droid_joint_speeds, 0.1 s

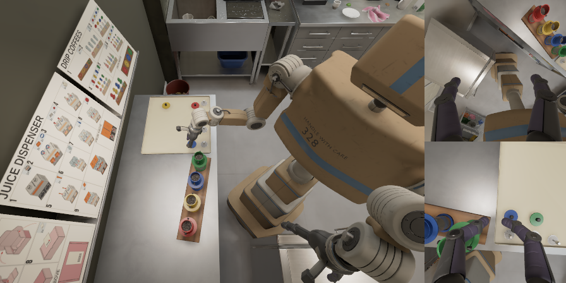R joints 4 4 33 105 -14 -91 106, 357 -487 175, 26 -19 -95, -58 -81 0, 22, tips 0 -20 146, 0 19 146. L joints 143 6 -121 85 -73 55 -108, 383 143 559, 0 0 -100, 0 -100 0, 126, tips 0 75 146, 0 -74 147. Torso joints 708. Base. Camera 567 -12 1134, -29 -36 -89, -79 62 0

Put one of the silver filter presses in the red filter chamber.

[-0.66, 0.21, -0.45, 0.26, 0.47, 0.21, 0.90, 0.82, 0.000, 0.000, 0.000, 0.000, 0.000, 0.000, 0.00, 0.00, 0.00, -0.01, 0.00, 0.00, 0.00, 0.00, 0.000, 0.000, 0.000, 0.000, 0.000, 0.000, 0.000, 0.000, 0.000, 0.00]
